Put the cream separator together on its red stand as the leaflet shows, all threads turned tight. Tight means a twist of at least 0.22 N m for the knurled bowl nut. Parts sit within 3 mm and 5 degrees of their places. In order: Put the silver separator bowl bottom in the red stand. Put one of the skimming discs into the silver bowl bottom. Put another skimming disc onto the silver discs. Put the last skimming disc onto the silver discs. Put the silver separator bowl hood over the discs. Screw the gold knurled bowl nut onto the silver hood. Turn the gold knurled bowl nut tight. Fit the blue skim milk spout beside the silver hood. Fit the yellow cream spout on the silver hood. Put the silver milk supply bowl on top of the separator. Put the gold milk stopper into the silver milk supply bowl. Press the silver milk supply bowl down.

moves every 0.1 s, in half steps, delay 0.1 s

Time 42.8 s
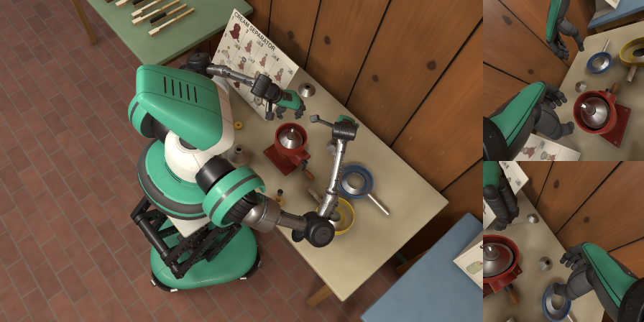C563 R596804431500600500545500589044t515517625i521576625m504576626r487576622l473579609e569807343 L553806453504600508400505492044t515482624i521424626m504424625r488423622l472421609e468794500

L454494565498464503500
L452498564498464503500e452494523
L452500564497464500500e449494520
L452502564497464500500e449496518
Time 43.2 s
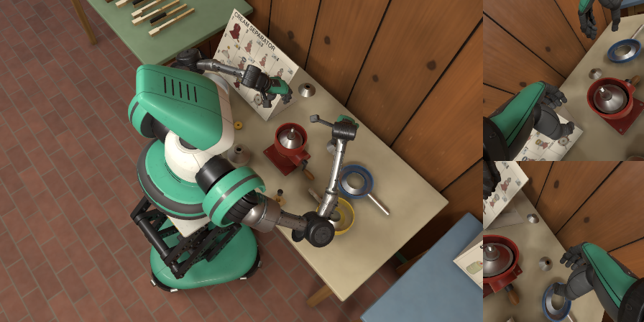C563 R596804431500600500545500589044t515517625i521576625m504576626r487576622l473579609e569807343 L541804468501600505407503463044t515483624i521424626m504423625r488423622l472421609e458793504

L453502563497464500500
L453500563497464500500
L452500564497464500500
L452500564497464500500
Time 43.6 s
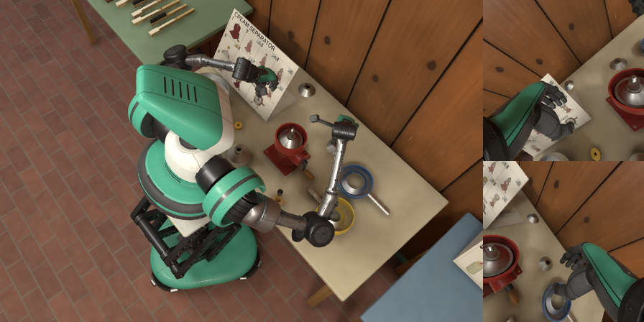C563 R596804431500600500545500589044t515517625i521576625m504576626r487576622l473579609e569807343 L530804481500600503421502439044t515483624i521424626m504423625r488423622l472421609e446793507

L453500563497466500500
L459500554497470500500
L467500543497476500500
L483500525500486500500
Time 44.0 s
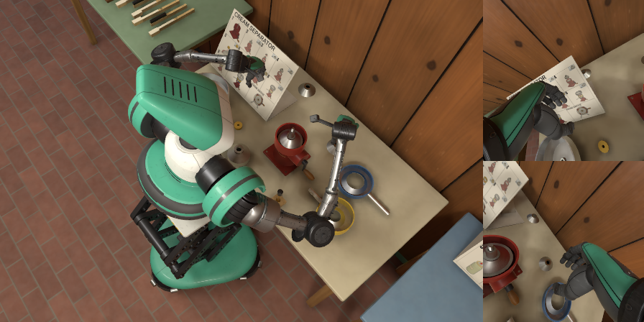C563 R596804431500600500545500589044t515517625i521576625m504576626r487576622l473579609e569807343 L520804494500600501438501421044t515483624i521424626m504423625r488423622l472421609e435792509

hold
L500500500
hold
B500499499
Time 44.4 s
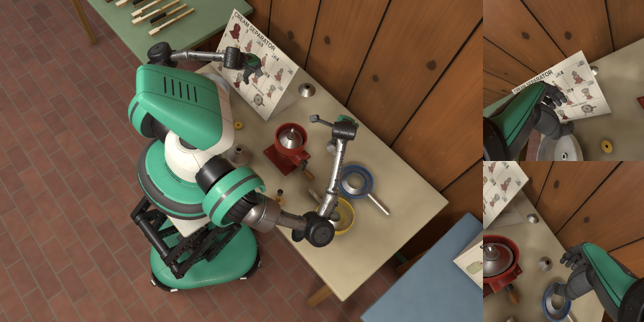C563 R596804431500600500545500589044t515517625i521576625m504576626r487576622l473579609e569807343 L518804497500600500443501417044t515483624i521424626m504423625r488423622l472421609e433791509

B501493492
B503481478
B504468462
B505457449
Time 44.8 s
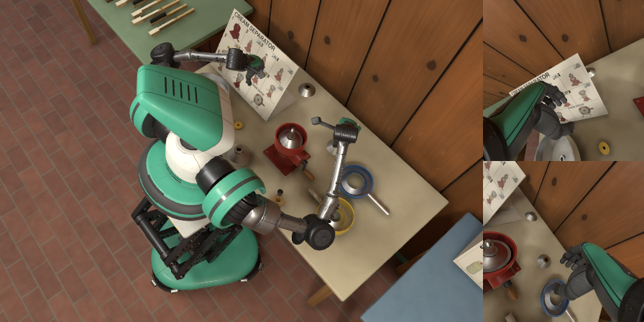C563 R598803425500600499548500588044t515517625i521576625m504576626r488576622l473579609e570807338 L523804494501600500441501419044t515483624i521424626m504423625r488423622l472421609e439791507

B505449439
B505444433
B505443430
B505444432
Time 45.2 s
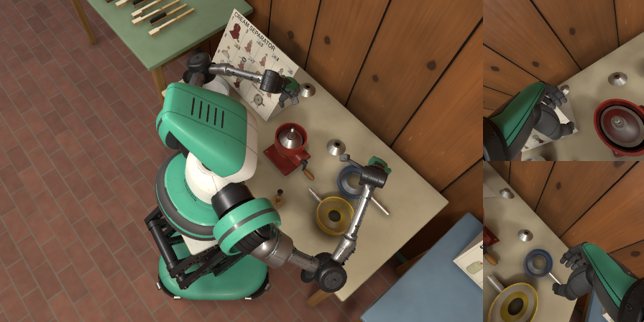C563 R619804384500600500562500578044t515517625i521576625m504576626r488576622l473579609e575807304 L556804465500600500428500431044t515483624i521424626m504423625r488423622l472421609e475791493

B505449438
B504457448
B503468461
B502481477
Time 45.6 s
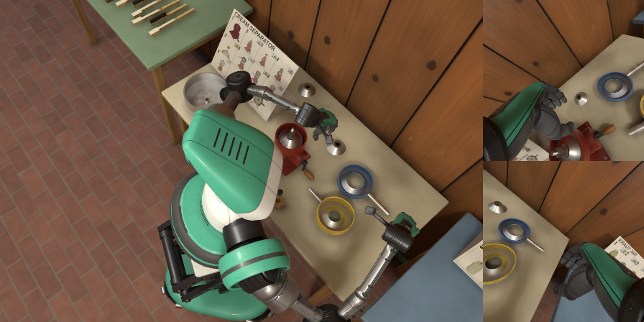C563 R631804338499600501576500565044t515517625i521576625m504576626r488576622l473579609e572807268 L584804429500600501416501445044t515483624i521424626m504423625r488423622l472421609e510791473

hold
hold
hold
hold
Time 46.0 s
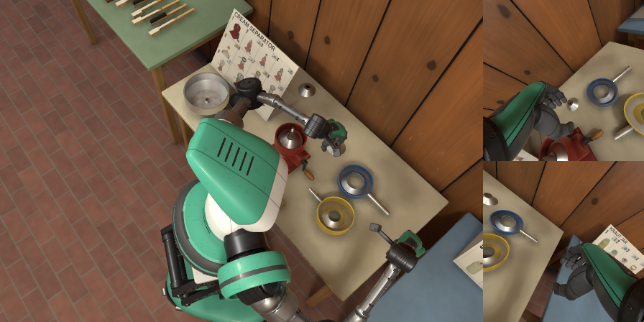C563 R632804328500600501578500562044t515517625i521576625m504576626r488576622l473579609e571807260 L589804421500600501414501449044t515483624i521424626m504423625r488423622l472421609e517791467

hold
hold
hold
hold
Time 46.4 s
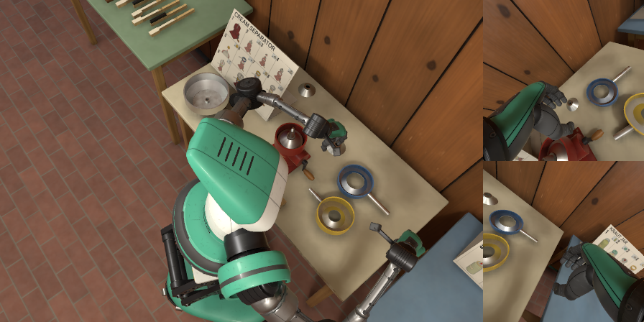C563 R632804328500600500578500562044t515517625i521576625m504576626r488576622l473579609e571807260 L589804421501600501414501449044t515483624i521424626m504423625r488423622l472421609e517791467

hold
hold
L499510522500494500500
L500522549500486500500
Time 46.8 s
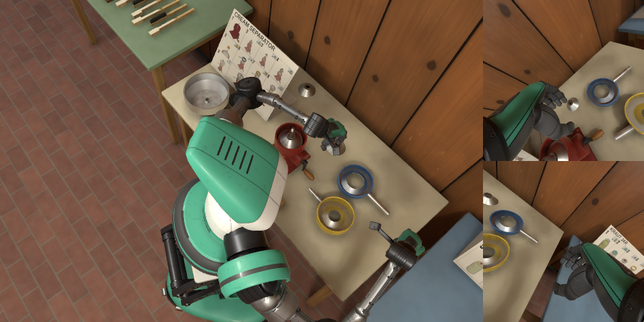C563 R632804329500600500578500562044t515517625i521576625m504576626r488576622l473579609e571807260 L589804421501600500414501449044t515483624i521424626m504423625r488423622l472421609e516791467

L498534577500478500500
L498542594500472500500
L497546601500468500500
L499546602500468500500
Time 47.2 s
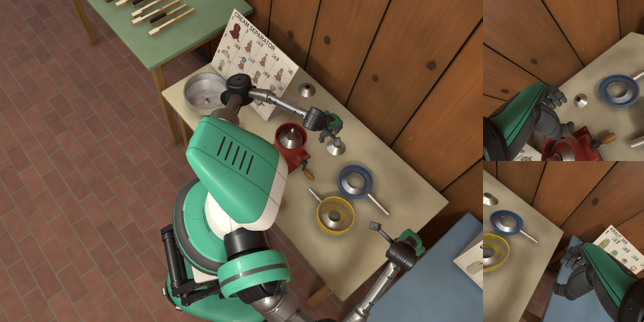C563 R632804329500600500578500562044t515517625i521576625m504576626r488576622l473579609e571807260 L588811436500600500423500436044t515483624i521424626m504423625r488423622l472421609e506790471

L499546602500470500500
L499546602500470500500
L499546602501468498500e471484506
L497546601501468498500
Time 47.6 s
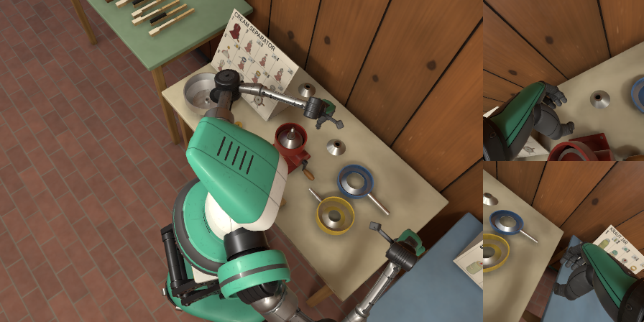C563 R632804329500600500578500562044t515517625i521576625m504576626r488576622l473579609e571807260 L587820455500600500437500422044t515483624i521424626m504423625r488423622l472421609e495788473

L496546603500470500500
L497546601502470501500
L499546602502468501500
L500546600500468500500
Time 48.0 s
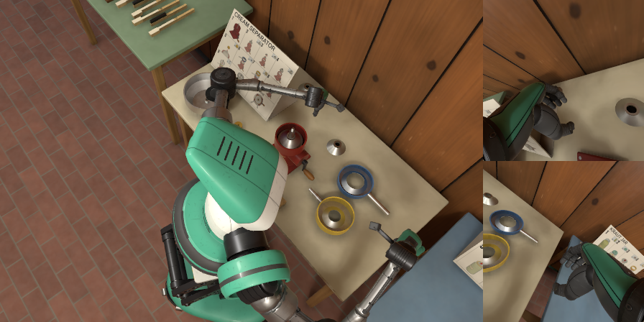C563 R632804329500600500578500562044t515517625i521576625m504576626r488576622l473579609e571807260 L586831480500600500459500409044t515483624i521424626m504423625r488423622l472421609e492787474

L497546601501470498500
L499546599501470498500
L499546599502468501500
L500546600502468501500
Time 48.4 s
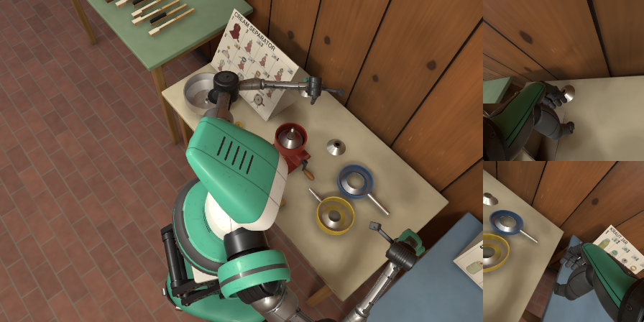C563 R632804329500600500578500562044t515517625i521576625m504576626r488576622l473579609e571807260 L585841503500600500482500402044t515483624i521424626m504423625r488423622l472421609e495791473

L500546600501470498500e549520486
L501544596501472498500e557516481
L502536577503476500500
L501526554503482500500
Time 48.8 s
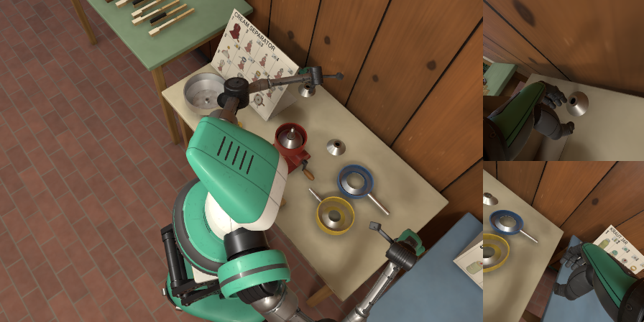C563 R632804329500600500578500562044t515517625i521576625m504576626r488576622l473579609e571807260 L585850522500600499502499400044t515483624i521424626m504423625r488423622l472421609e506795469

L502514528
hold
hold
hold
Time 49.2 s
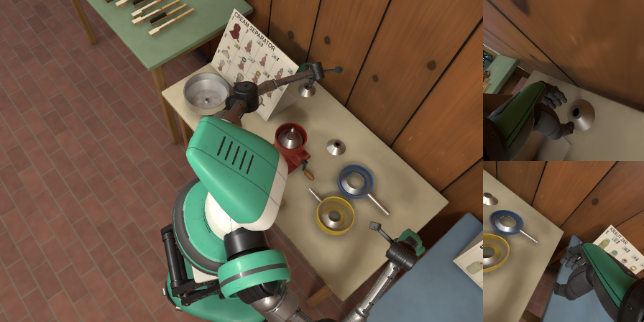C563 R632804329500600500578500562044t515517625i521576625m504576626r488576622l473579609e571807260 L584855533500600500513500401044t515483624i521424626m504423625r488423622l472421609e513797467

hold
L500500500500498500500
hold
L504506501
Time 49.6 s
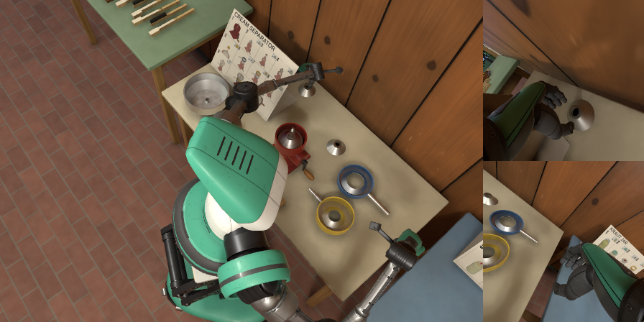C563 R632804329500600500578500562044t515517625i521576625m504576626r488576622l473579609e571807260 L584855533500600500513500401044t515483624i521424626m504423625r488423622l472421609e513797467

L509516504
L511526505
L508530503
L506528502t500495500i500507500m500506500r500506500l500505500
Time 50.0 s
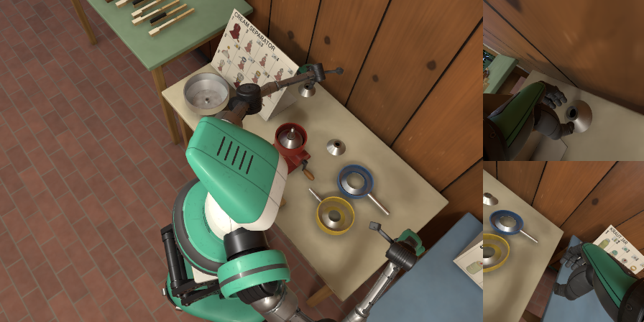C563 R632804329500600500578500562044t515517625i521576625m504576626r488576622l473579609e571807260 L586859533500600500513500401044t515483624i521424626m504423625r488423622l472421609e516798465

L502524501t500489500i500512500m500511500r500512500l500510500
L499516502t500489500i500513500m500512500r500512500l500511500
L498508499t500490501i500507500m500505500r500506500
Lt500498499i499503499m500501499r500505500l500506500
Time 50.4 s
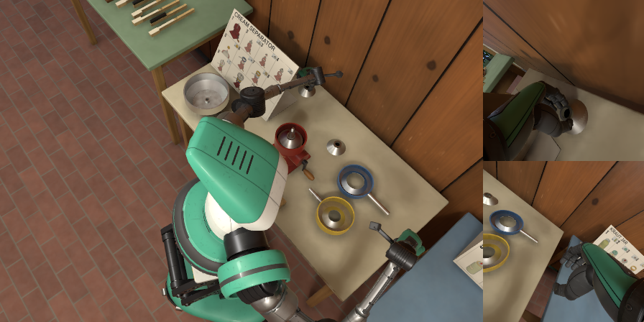C563 R632804329500600500578500562044t515517625i521576625m504576626r488576622l473579609e571807260 L586864534500600500513500401028t515476624i522433626m504432626r488434622l472430609e519799463

Lt501491497i499506497m500502498l500505500
Lt501485495i499510497m500504498
Lt501483495
Li500510498m500505499r500501500
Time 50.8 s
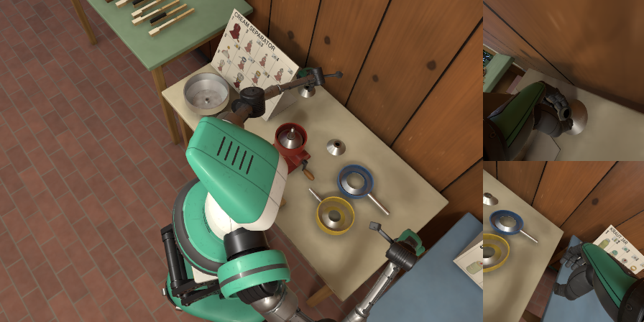C563 R632804329500600500578500562044t515517625i521576625m504576626r488576622l473579609e571807260 L586864534500600500513500401027t515475624i521434626m504432625r488439622l472437609e519799463

L500488500500502500500
L501466496500506500500i499511497
L504446481500516500500t501485496m501506498
L506434460500528500500
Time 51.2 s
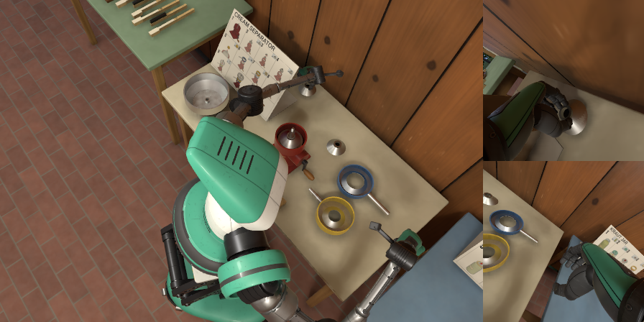C563 R632804329500600500578500562044t515517625i521576625m504576626r488576622l473579609e571807260 L587861533500600500511500401026t515474624i522433626m504432625r488439622l472437609e517798464

L509434438500536500500
L511440425498538499500e444474527
L515448420497538500500e453472521
L514454417499538502500
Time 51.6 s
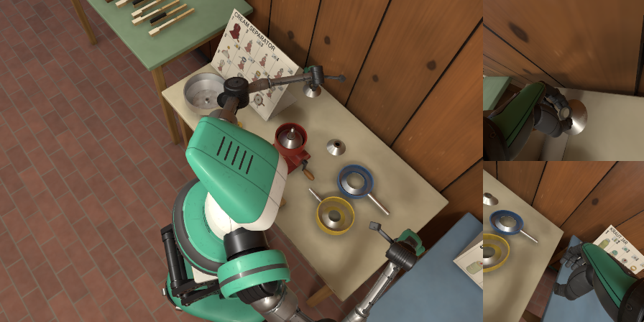C563 R632804329500600500578500562044t515517625i521576625m504576626r488576622l473579609e571807260 L589846519500600501484501401026t515474624i521434626m504432625r488439622l472437609e504794470

L515458415499538502500
L515458415498540499500
L515458415498540499500
L515458415497538500500
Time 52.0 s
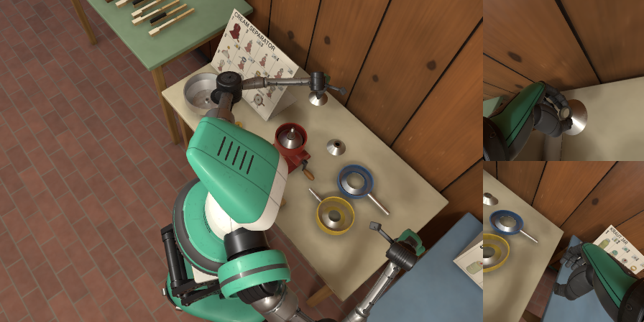C563 R632804329500600500578500562044t515517625i521576625m504576626r488576622l473579609e571807260 L593837501500600501456501410026t515474624i521434626m504432625r488439622l472437609e497790473

L517458414497538500500
L517458414500538500500
L515460415500538500500
L515460415498538499500
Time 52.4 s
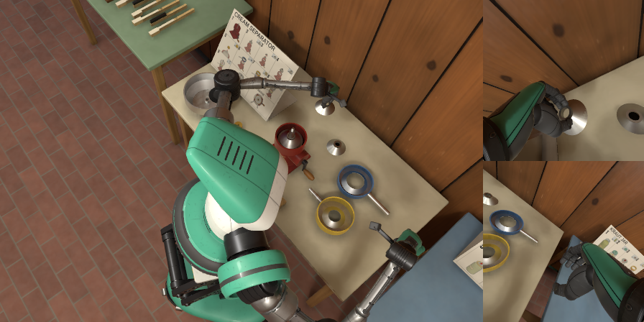C563 R632804329500600500578500562044t515517625i521576625m504576626r488576622l473579609e571807260 L597829483500600501433501426026t515474624i521434626m504432625r488439622l472437609e496788473

L517458414497538500500
L517458414499538502500e518496498
L515460415500538500500
L514460414498538499500
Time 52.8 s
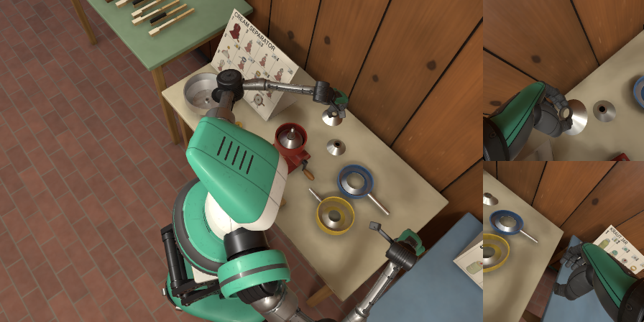C563 R632804329500600500578500562044t515517625i521576625m504576626r488576622l473579609e571807260 L600821466500600500417500445026t515474624i521434626m504432625r488439622l472437609e498788473

L514460414498538499500
L515458415500538500500
L515460415500538500500
L515460415500538500500
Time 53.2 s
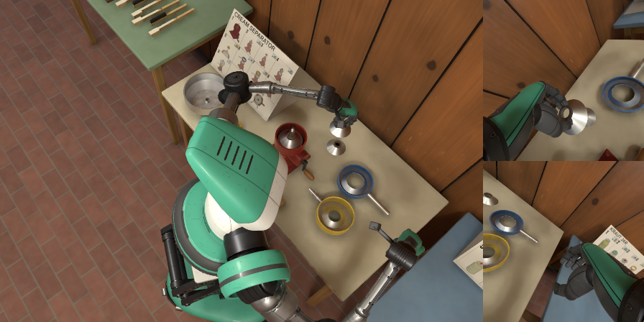C563 R632804329500600500578500562044t515517625i521576625m504576626r488576622l473579609e571807260 L605812446500600501403500474026t515474624i521434626m504432625r488439622l472437609e505789472

L514462422500534500500
L510468436500528500500
L507480459498518499500
L503492482497508500500
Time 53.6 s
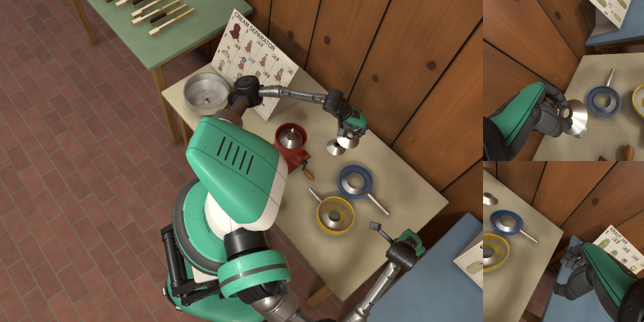C563 R632804329500600500578500562044t515517625i521576625m504576626r488576622l473579609e571807260 L608804430500600501400500498026t515474624i521434626m504432625r488439622l472437609e515790468

hold
hold
hold
B500500503
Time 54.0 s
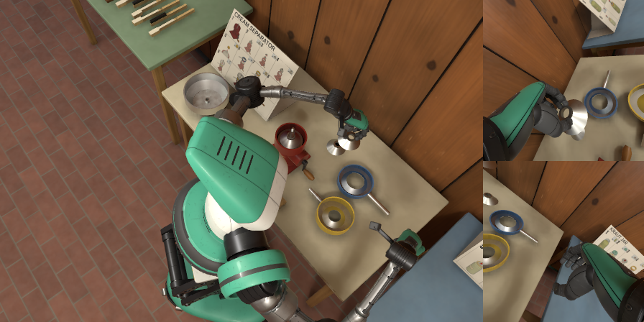C563 R632804329500600500578500562044t515517625i521576625m504576626r488576622l473579609e571807260 L608804429500600500400500499026t515474624i521434626m504432625r488439622l472437609e516790468

B499500511
B498500523
B497499535
B496499546
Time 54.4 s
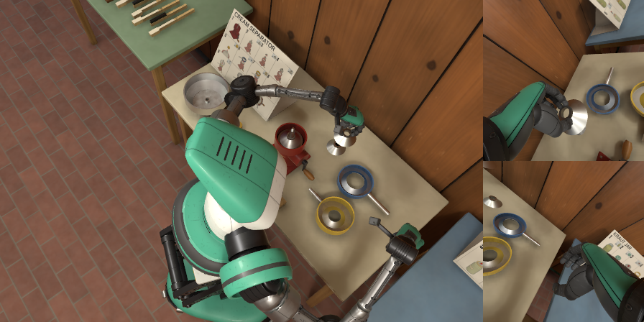C563 R632804335500600500575500566044t515517625i521576625m504576626r488576622l473579609e573807263 L603804435500600500400500494026t515474624i521434626m504432625r488439622l472437609e512790468

B495499556
B494499564
B494499570
L498498499 B493499575
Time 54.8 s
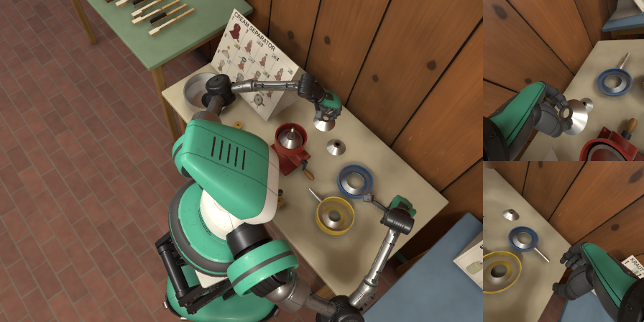C563 R630804356500600500564500577044t515517625i521576625m504576626r488576622l473579609e584807277 L587804450500600500402500480026t515474624i521434626m504432625r488439622l472437609e490790469

B493499577
B493499577
B494499575
B494499572
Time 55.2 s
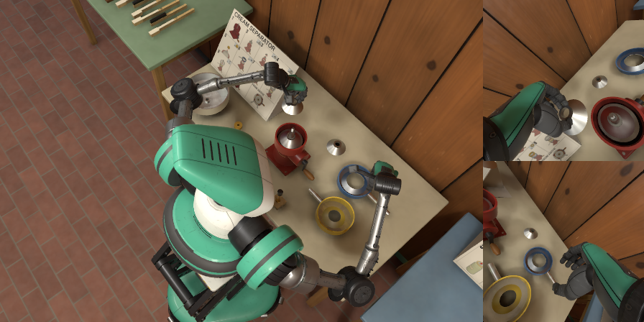C563 R620804389500600500543500590044t515517625i521576625m504576626r488576622l473579609e594807298 L554804469500600500411500455026t515474624i521434626m504432625r488439622l472437609e459790465

B494499566
B494500558
B496500548
B497499537
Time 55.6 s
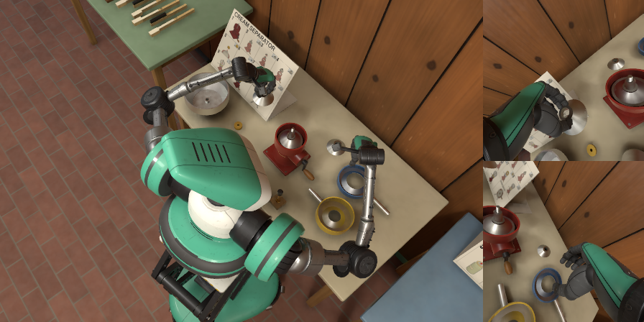C563 R607804412500600500525500597044t515517625i521576625m504576626r488576622l473579609e599807319 L527804478500600500421500439026t515474624i521434626m504432625r488439622l472437609e433790455

B498499526
B499500514
hold
hold
